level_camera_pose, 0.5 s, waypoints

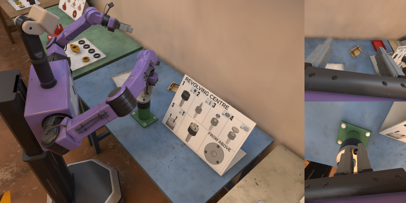R -32 905 969, 0 100 0, 93 0 -37, 14. L -138 730 1306, 92 39 5, 20 -35 -91, 94. Base. Camera 1883, -1 71 70, 100 1 0
R492726492500600500593500463014 L466683576592539505520465409094 B500500500

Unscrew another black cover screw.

R493726491500600500497500400013
